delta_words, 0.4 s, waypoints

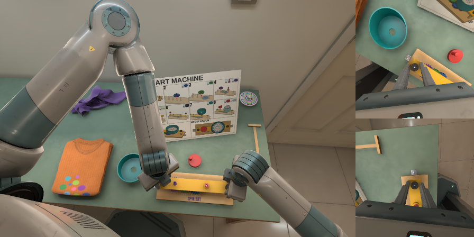R 181 768 152, 0 100 0, -29 1 -96, 35. L -70 770 171, 0 100 0, 80 0 60, 35. Base. Camera 832, -1 86 51, 100 2 0

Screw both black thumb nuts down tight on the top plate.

R right 1 away 1 ccw 54 L right 0 ccw 56 B500500500
